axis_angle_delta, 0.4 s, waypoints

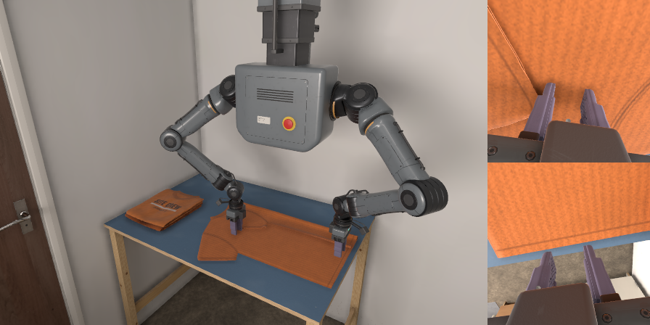R 72 -222 82, 1 -1 -100, 100 0 1, 37. L 54 264 21, 0 0 -100, -100 0 0, 34. Base. Camera -1041 -501 892, 78 51 -37, 54 -84 -1

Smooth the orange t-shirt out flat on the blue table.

right position: 0.0 0.0 0.0
left position: -7.3 1.9 6.1
base: -0.1 0.0 0.0
